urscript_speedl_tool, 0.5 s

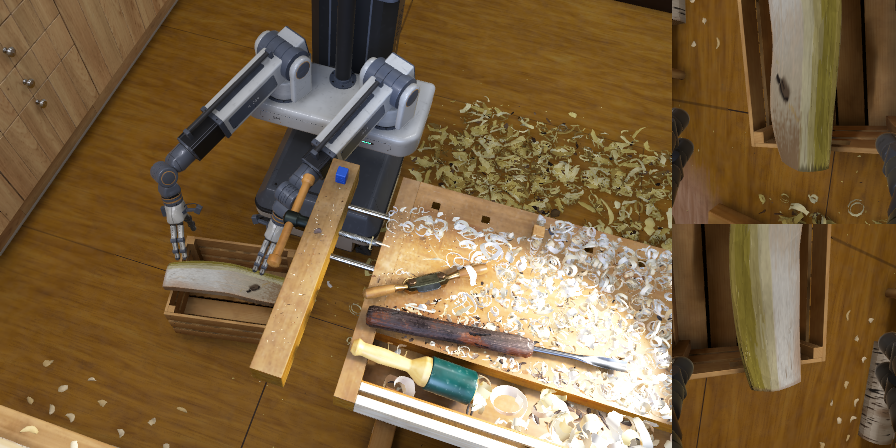R -431 1608 855, 15 89 -42, -6 -42 -91, 126, tips 0 -75 145, 12 74 146, -12 74 146. L -173 1605 806, -31 89 -34, 25 42 87, 126, tips 0 75 145, 12 -74 146, -12 -74 146. Camera 2008, 2 87 50, 100 -3 0

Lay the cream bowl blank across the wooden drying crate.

speedl(in_tool([0.003, 0.001, 0.002, 0.00, 0.00, 0.00]), a=5) # right
rq_move(0) # right
set_thumb([0.000, 0.000, 0.000]) # right
set_index([0.000, 0.000, 0.000]) # right
set_middle([0.000, 0.000, 0.000]) # right
speedl(in_tool([-0.002, -0.001, 0.000, 0.00, 0.00, 0.00]), a=5) # left
rq_move(0) # left
set_thumb([0.000, 0.000, 0.000]) # left
set_index([0.000, 0.000, 0.000]) # left
set_middle([0.000, 0.000, 0.000]) # left
